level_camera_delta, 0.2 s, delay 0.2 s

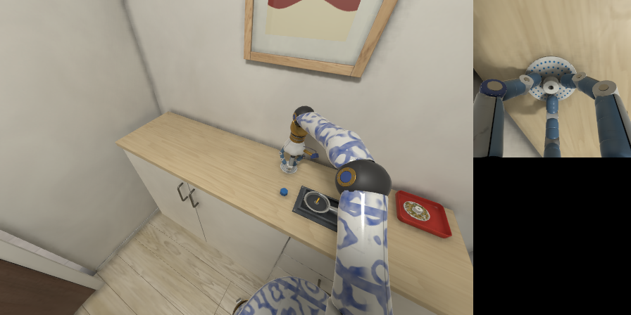R 243 575 548, 0 100 0, -97 0 -23, 31, tips 0 -25 146, 19 11 145, -20 12 146. Base. Camera 595, 0 69 72, 100 0 0

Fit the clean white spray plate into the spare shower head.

R500500500500500500493t500507501i495497501m505497501 B500500500
